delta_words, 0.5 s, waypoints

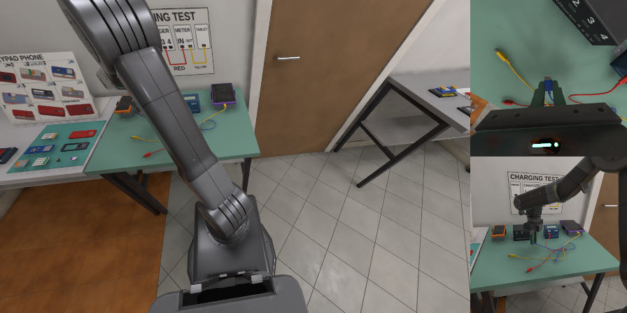R -365 487 568, 0 100 -1, 60 0 80, 15. Base. Camera 1395, 0 80 60, 100 0 0

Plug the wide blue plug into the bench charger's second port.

R left 61 down 5 away 55 cw 41 close 9 B500500500
